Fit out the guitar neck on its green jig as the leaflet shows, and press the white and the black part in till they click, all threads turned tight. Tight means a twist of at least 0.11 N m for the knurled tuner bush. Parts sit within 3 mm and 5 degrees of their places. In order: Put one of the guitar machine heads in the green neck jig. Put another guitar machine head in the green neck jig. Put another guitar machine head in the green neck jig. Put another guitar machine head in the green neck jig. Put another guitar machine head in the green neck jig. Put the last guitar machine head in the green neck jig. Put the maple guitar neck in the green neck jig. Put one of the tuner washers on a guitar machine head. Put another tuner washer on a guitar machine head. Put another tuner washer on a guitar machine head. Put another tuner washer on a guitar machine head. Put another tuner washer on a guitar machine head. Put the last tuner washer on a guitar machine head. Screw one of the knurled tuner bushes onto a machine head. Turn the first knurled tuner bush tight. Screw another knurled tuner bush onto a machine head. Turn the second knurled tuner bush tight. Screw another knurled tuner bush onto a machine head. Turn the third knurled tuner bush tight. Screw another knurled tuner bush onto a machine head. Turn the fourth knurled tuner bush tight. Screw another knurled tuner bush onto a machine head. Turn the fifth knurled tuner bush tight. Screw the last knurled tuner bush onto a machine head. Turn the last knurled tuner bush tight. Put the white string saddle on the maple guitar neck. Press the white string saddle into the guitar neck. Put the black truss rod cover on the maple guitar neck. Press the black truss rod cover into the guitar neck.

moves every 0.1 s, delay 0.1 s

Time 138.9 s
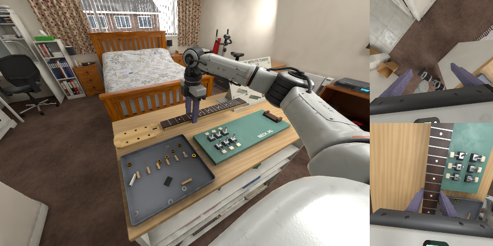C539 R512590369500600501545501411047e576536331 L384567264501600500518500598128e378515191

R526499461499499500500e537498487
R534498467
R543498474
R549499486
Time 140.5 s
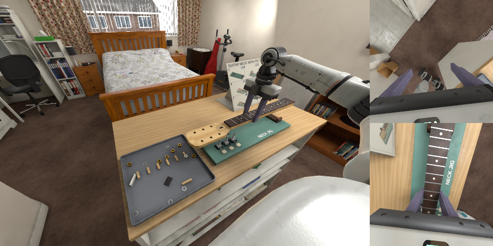C539 R585591377499600499546500411047e612537309 L384567264500600500518500598128e378515191

R540500522
R534503519
R527506515
R516505510
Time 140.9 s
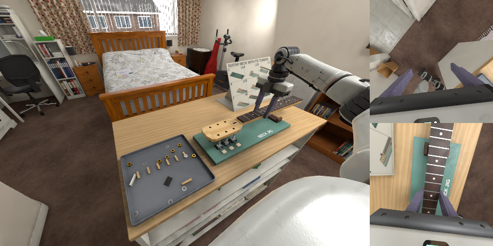C539 R601593385499600499546500411047e609537312 L384567264500600500518500598128e378515191

R507502505
hold
hold
hold
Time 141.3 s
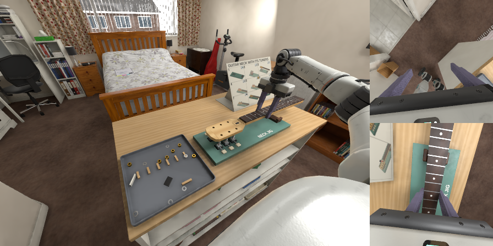C539 R602594386500600500546500411047e608537312 L384567264500600500518500598128e378515191

R500498500
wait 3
R499498500
R499499500500499500500
R499501500
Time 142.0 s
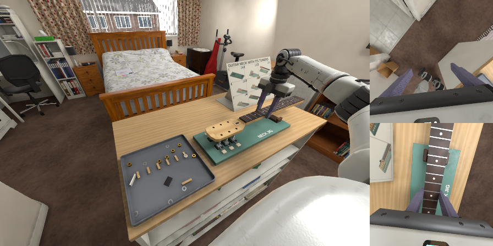C539 R602594387500600500546500411047e608537312 L384567264500600500518500598128e378515191

R499504500
R499507499
R500508499
R500508500
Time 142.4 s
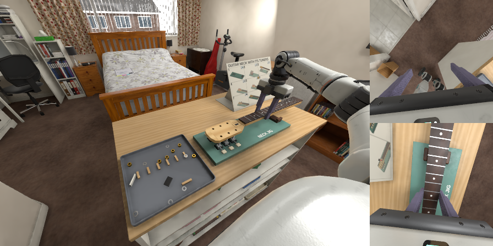C539 R602597386500600500546500411047e608538312 L384567264500600500518500598128e378515191

R500508500
R500509500
R500508500
R500508499
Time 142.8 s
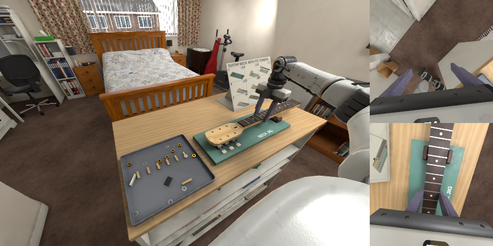C539 R602601387500600500546500411047e608539312 L384567264500600500518500598128e378515191

R500507499
R500506500
R500504500
hold
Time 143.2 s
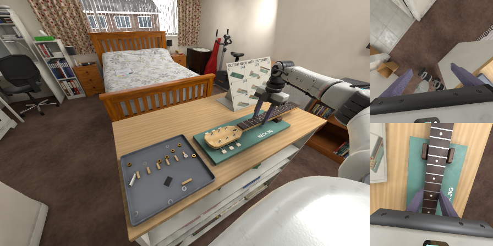C539 R602605387500600500546500411047e608540312 L384567264500600500518500598128e378515191

hold
R500499500
hold
hold
R500500500500500500523
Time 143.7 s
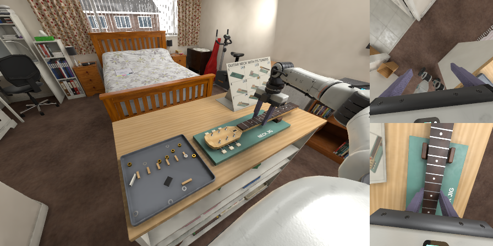C539 R602605387500600500546500411047e608540312 L384567264500600500518500598128e378515191

hold
hold
hold
hold
hold
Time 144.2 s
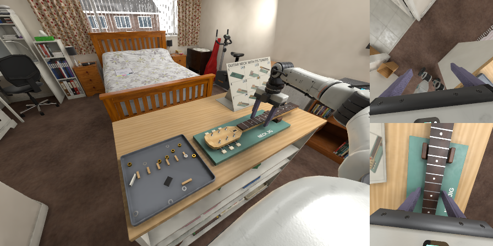C539 R602605387500600500546500411070e608540312 L384567264500600500518500598128e378515191

R500496500
R500489500
R499480499e501493500
R496473498500499500500e500491500 Le499503500
R487476496500497500500
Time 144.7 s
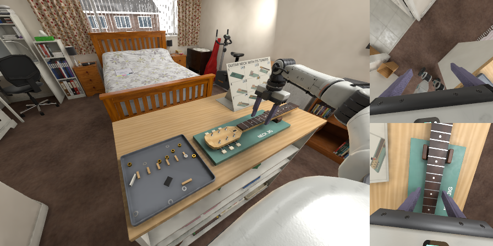C539 R602600386500600500547500412070e609538312 L384568264500600500518500598128e378516191

R472488491500494500500
R459497487500491500500
R451500484500489500500
R447500484500488500460
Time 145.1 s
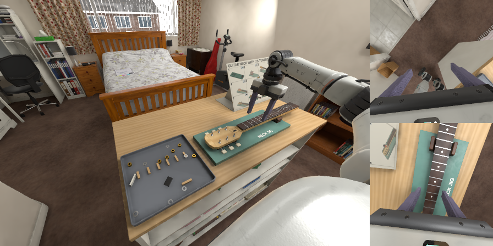C539 R588594382500600500556500417070e610537311 L384568264500600499518500598128e378516191

R446500483499487500460
R446500483499487501460
R447500483499488501500
R447500483500488501477
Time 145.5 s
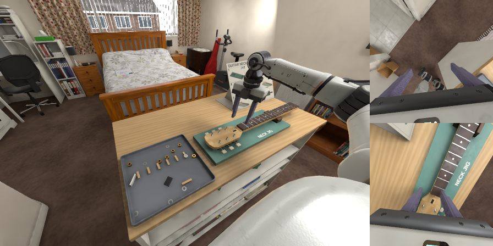C539 R565594375500600500571500429038e606538315 L384568264500600500518500598128e378516191

R446500483500488501500e482498514 Le500501500
R446500484499488500500
R447500484500488500500
R447500483500488501500
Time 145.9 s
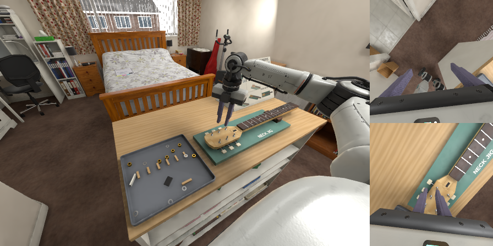C539 R541594368501600500582500443026e597537322 L384567264500600500518500598128e378516191

R447500483500488501500
R447500483499488500500
R447500483499488500500
R447500484500488501500e463498514
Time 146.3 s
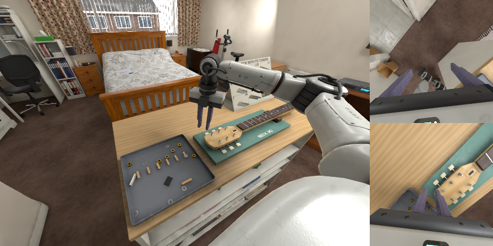C539 R518594361501600500591499459026e582538329 L384567264500600500518500598128e378516191

R447500484500488501500e461497512
R447504484500488501500e458500510
R448513483500488501500e458504507
R455522486500490500500
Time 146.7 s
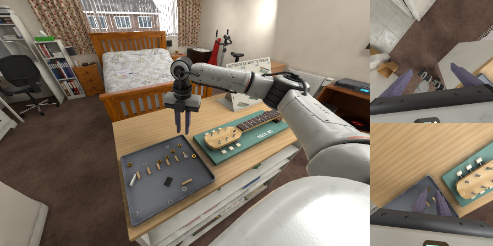C539 R494596354500600500597500477026e563538333 L384568264500600499518500598128e378516191

R468528490500493500500
R481526494501495501500
R492516498
R499507500
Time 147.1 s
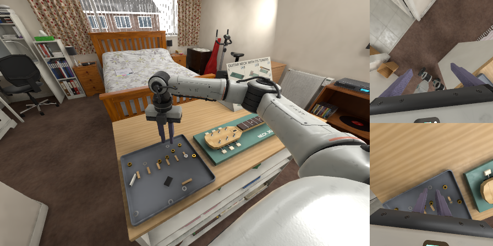C539 R482606350500600500599500487026e555542334 L384567264500600500518500598128e378516191

hold
hold
hold
R500500501
R499500503499500500500
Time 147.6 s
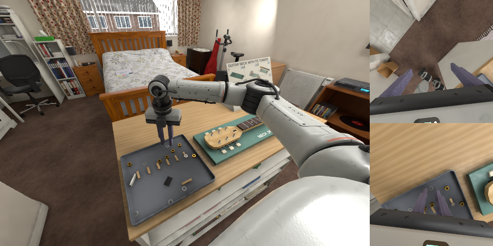C539 R482607350500600500599500487026e555542334 L384567264500600500518500598128e378516191

R499504503
R499509501
R500514500
R500515500
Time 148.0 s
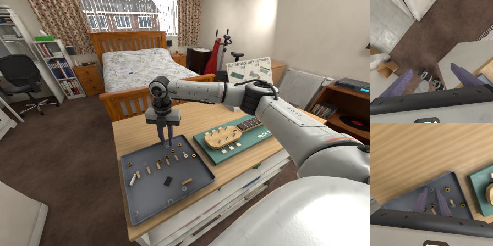C539 R481610351500600499599500487026e555544334 L384567264500600500518500598128e378516191

R500511500
R500505500500500500486
R500502500
R500501500
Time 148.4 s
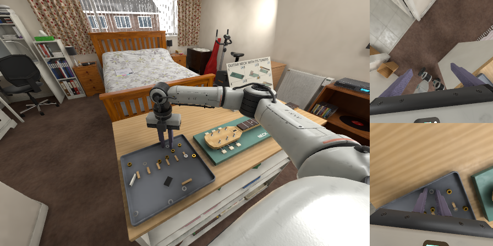C539 R482614351500600499599500487026e554545334 L384567264500600500518500598128e378516191

R500501500
hold
hold
hold
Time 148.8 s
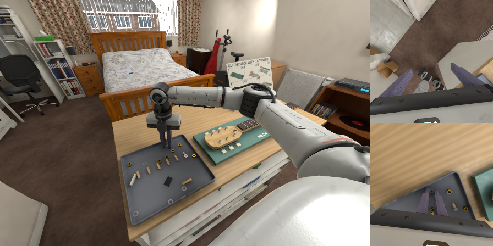C539 R481614351500600500599500487014e554545334 L384567264500600500518500598128e378516191

hold
R500494500
R502484500
R508470502
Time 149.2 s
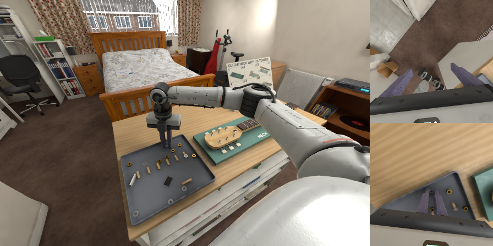C539 R482612351500600499599500487014e555544334 L384567264500600500518500598128e378516191

R517461504
R532463506
R546471509
R553484511500500500500
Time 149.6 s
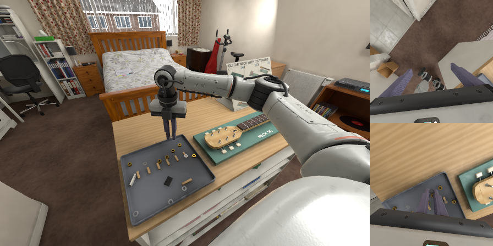C539 R492597353500600500599500487014e567538333 L384568264500600500518500598128e378516191

R555495511
R555500510
R554501510
R554501511
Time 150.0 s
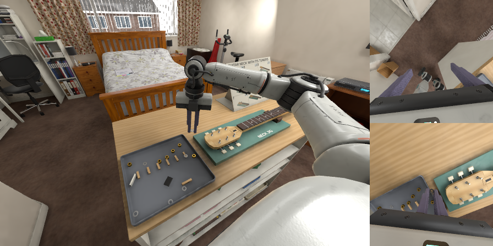C539 R516594357499600500599501487014e587538327 L384567264501600500518500598128e378516191

R555500511
R555500510
R552500510
R540500508
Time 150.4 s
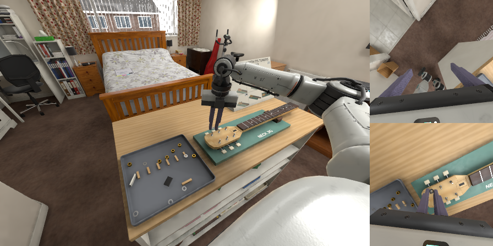C539 R540594362499600500599501487014e602538317 L384567264500600500518500598128e378516191

R527500506
R514500503
hold
hold
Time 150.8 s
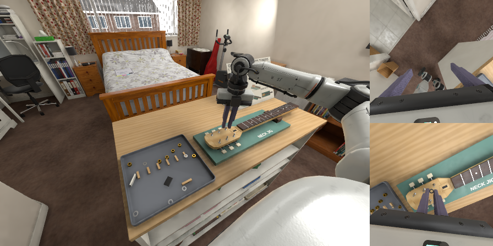C539 R550594364499600500599500487014e606538314 L384567264500600500518500598128e378516191

hold
hold
R501501502
R503502505
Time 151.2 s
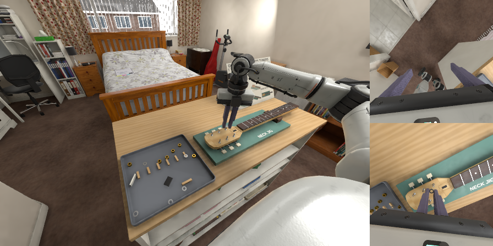C539 R550594364500600500599500487014e606538314 L384567264500600500518500598128e378516191

R504505507
R504507508
R503508506
R501508502
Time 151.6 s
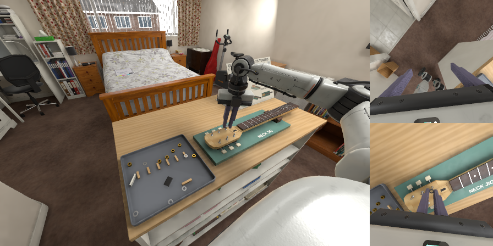C539 R552597367500600500599500487014e605538315 L384567264500600500518500598128e378516191

R500508500
R500509500
R500509500
R500508500
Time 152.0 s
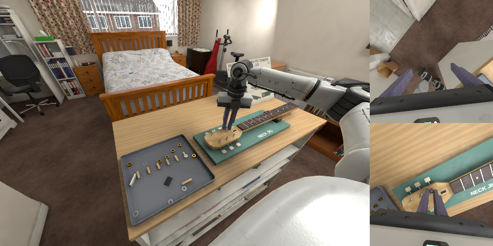C539 R552601367500600500599500487014e606539315 L384567264500600500518500598128e378516191

hold
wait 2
R500500500500500500511
hold
hold
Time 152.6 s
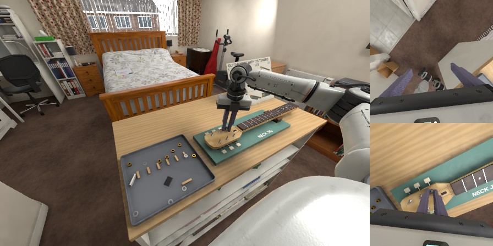C539 R552602367500600500599500487014e606539315 L384567264500600500518500598128e378516191

hold
hold
hold
R500496500
R500489500
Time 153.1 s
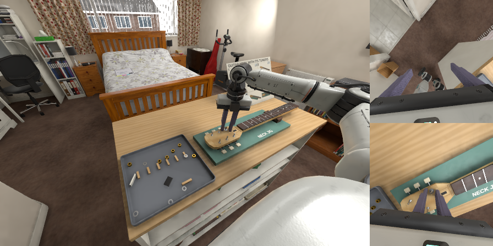C539 R552602367500600500599500487025e606539315 L384567264500600500518500598128e378516191

R497483498500502500500
R491482494500504500500e498494503
R479486487500509500500e494495506
R466494479500515500500e489498510
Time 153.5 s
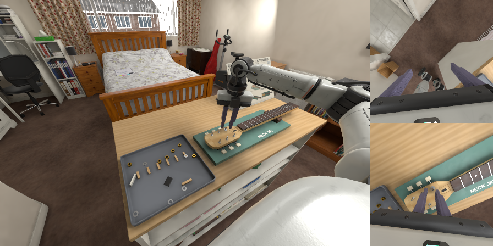C539 R549596365500600500598500482025e604538316 L384568264500600500518500598128e378516191

R457499473500519500500e484500513
R454500471500520500500e480500515
R453500470500521500500e476500517
R453500470499521500500e472500518
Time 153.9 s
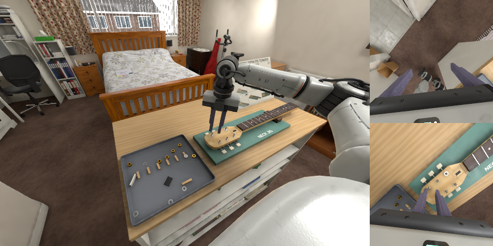C539 R531595354500600501590500455025e596538322 L384568264500600500518500598128e378516191

R453503470499521501500e469500517
R453510470500521501500e467502516
R459518474500519500500
R469525481499514500500
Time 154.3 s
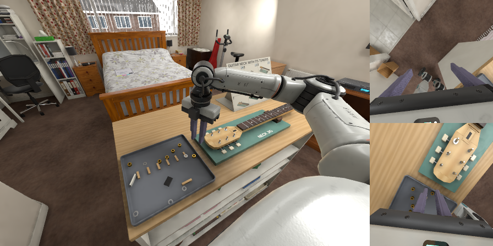C539 R510597341500600501572500430025e582538329 L384567264500600500518500598128e378516191

R480524488499509501500
R492514494
R498505499
hold
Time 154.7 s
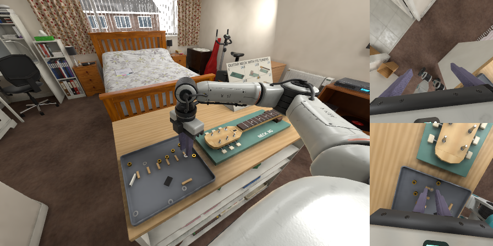C539 R503605336500600500563500423025e577541330 L384567264500600500518500598128e378516191

hold
hold
R501503499
R501507499
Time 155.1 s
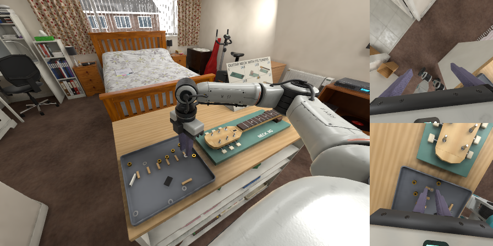C539 R503606336500600500563500423025e578541330 L384567264500600500518500598128e378516191

R500512499
R500516499
R500513500501500500500
R500506500501500500487
